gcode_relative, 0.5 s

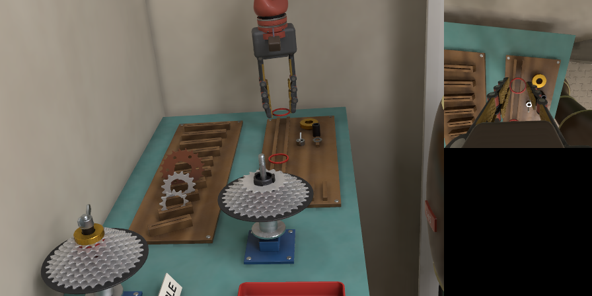R 430 -407 64, -1 1 -100, -100 -4 1, 40. Base. Camera 446 867 577, 9 -90 -43, -99 -4 -12

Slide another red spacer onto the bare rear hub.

G91 G1 X10.5 Y106.9 Z34.8 A3.1 B1.9 C19.6 S34.6
